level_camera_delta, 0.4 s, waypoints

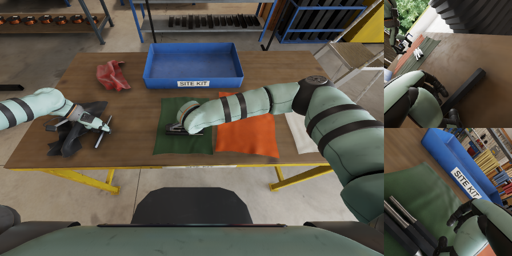R -1 510 331, 3 100 0, 2 0 100, 12, tips 14 22 91, 15 56 92, 6 37 62. L -381 557 310, 0 100 0, -99 0 11, 14, tips 14 -20 91, 15 -58 91, 5 -36 62. Base. Head 0 55. Camera 557, 0 86 52, 100 0 0

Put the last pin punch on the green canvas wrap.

R549460482500488502501t500500500i500500500 L500499500499500500499t500499500i500500500m500500500 B500500500
